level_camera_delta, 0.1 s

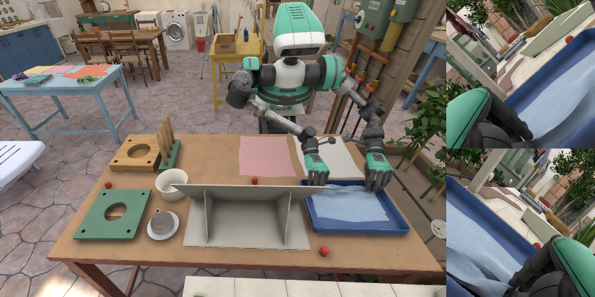R 355 657 539, 1 91 -42, 7 -42 -91, 0, tips 15 35 126, 22 49 125, 4 50 127, -12 47 122, -27 49 109. L 544 655 535, -8 91 -41, 22 42 88, 0, tips 14 -37 125, 21 -50 126, 4 -49 126, -13 -47 122, -27 -49 110. Base. Camera 696, -2 63 77, 100 3 0

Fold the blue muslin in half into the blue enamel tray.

R500500500500500500506t500498498i499511500m500513499r499517502l499513500 L500500500500500500505t501503499i500490500m500487500r500487500l498486501 B500500500
